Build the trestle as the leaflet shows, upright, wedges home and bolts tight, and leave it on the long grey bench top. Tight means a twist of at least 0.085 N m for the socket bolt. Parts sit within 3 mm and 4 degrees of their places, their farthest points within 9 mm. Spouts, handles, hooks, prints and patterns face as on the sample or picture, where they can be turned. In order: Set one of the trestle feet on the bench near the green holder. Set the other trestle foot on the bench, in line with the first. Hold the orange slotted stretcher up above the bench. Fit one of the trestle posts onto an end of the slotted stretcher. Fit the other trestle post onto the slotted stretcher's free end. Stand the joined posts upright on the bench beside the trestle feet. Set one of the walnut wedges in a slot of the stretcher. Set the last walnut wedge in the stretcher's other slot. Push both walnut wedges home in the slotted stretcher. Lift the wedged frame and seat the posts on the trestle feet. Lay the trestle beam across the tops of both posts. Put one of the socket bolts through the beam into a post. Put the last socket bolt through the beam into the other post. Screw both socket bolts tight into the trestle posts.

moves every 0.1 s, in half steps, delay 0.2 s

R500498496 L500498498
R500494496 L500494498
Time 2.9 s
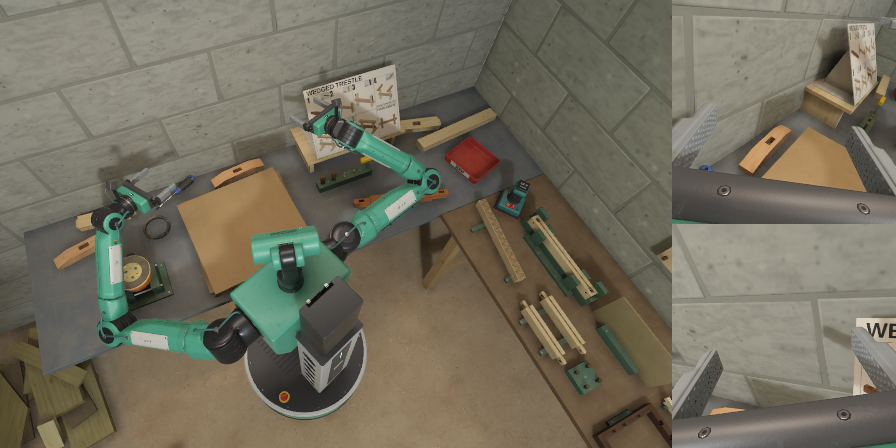C561 R483785519427517566567504574110e599829476 L367800453551515584586494449110e337858341

R500484498e498486502 L500486496e500488502
R500472498e500472500 L500474496e500476500
R500460496e498464502 L500460496e500464502
R500450496e492462510 L502450496e500458506
R500454498e494462508 L500454498e500458504
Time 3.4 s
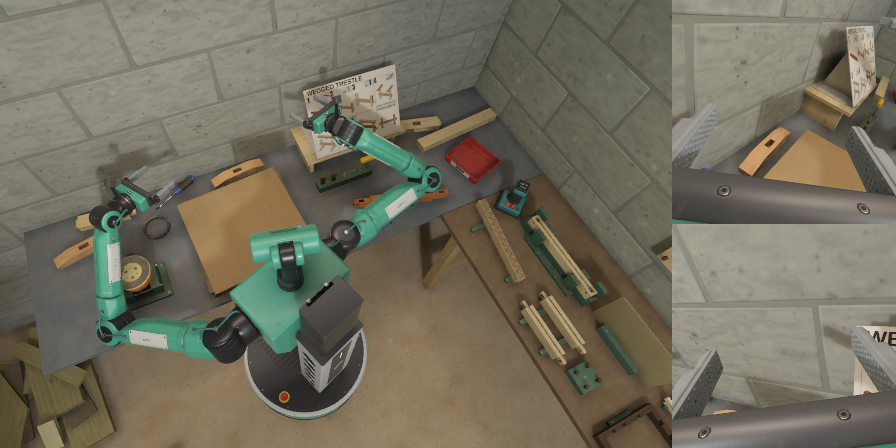C561 R483781520427517566567504574110e599827476 L367797453551515584586494449110e337855341

R500460498e498460502 L500460498e500460502
R500460496e498462502 L500460496e500464500
R500460496e498464502 L500460496e502464502
R502458496e500460500 L500458498e502462502
R500456496e500456500 L500458498e502458500
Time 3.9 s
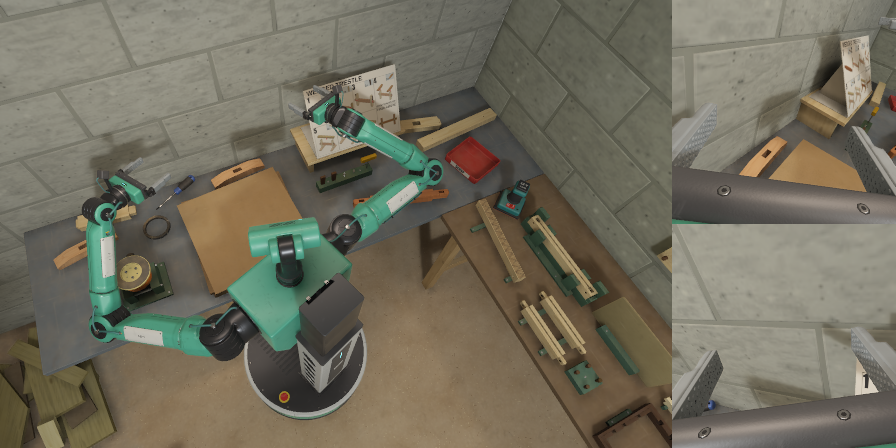C561 R483769519427517566567504574110e598815477 L367784453551515584586494449110e337842342

R500452496e498454502 L500452496e500454500
R500452498e498454502 L500454496e500456500
R500456498e500456500 L500456496e500458502
R500458498e498460502 L500458498e500462502
R500462496e500462502 L500462498e502464502
